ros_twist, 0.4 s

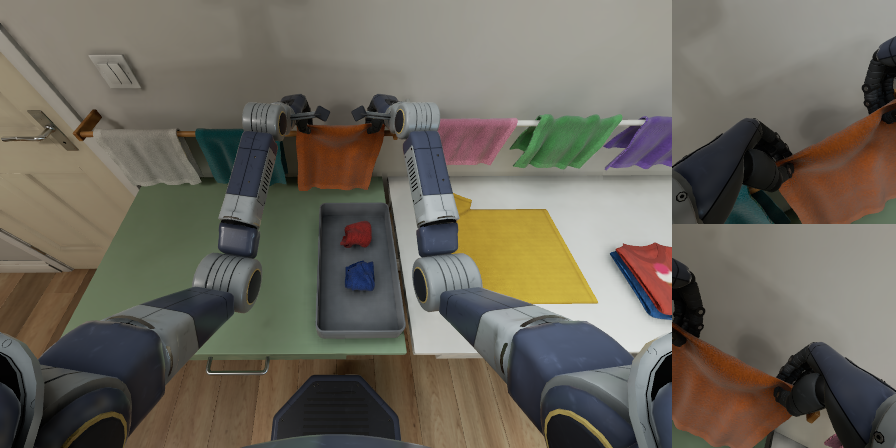R 745 -93 1099, 36 21 -91, 93 1 37, 4, tips 16 38 123, 21 57 125, 4 58 125, -12 60 121, -28 55 109. L 744 75 1100, 37 -21 -90, -93 -1 -38, 3, tips 15 -38 123, 21 -56 125, 4 -57 125, -12 -59 121, -27 -55 109. Base. Head 0 55. Camera 108 0 1559, 57 0 -82, 0 -100 0

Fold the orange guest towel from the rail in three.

right_twist: {linear: {x: 0.000, y: 0.000, z: 0.000}, angular: {x: 0.00, y: 0.00, z: 0.00}}
right_gripper: {position: 0.000}
right_thumb: {thumb_x: 0.000, thumb_y: 0.000, thumb_z: 0.000}
right_index: {index_x: 0.000, index_y: 0.000, index_z: 0.000}
right_middle: {middle_x: 0.000, middle_y: 0.000, middle_z: 0.000}
right_ring: {ring_x: 0.000, ring_y: 0.000, ring_z: 0.000}
right_little: {little_x: 0.000, little_y: 0.000, little_z: 0.000}
left_twist: {linear: {x: 0.000, y: 0.000, z: 0.000}, angular: {x: 0.00, y: 0.00, z: 0.00}}
left_gripper: {position: 0.000}
left_thumb: {thumb_x: 0.000, thumb_y: 0.000, thumb_z: 0.000}
left_index: {index_x: 0.000, index_y: 0.000, index_z: 0.000}
left_middle: {middle_x: 0.000, middle_y: 0.000, middle_z: 0.000}
left_ring: {ring_x: 0.000, ring_y: 0.000, ring_z: 0.000}
left_little: {little_x: 0.000, little_y: 0.004, little_z: 0.000}
cmd_vel: {linear: {x: 0.000, y: 0.000}, angular: {z: 0.000}}
head: {pan: 0.00, tilt: 0.00}
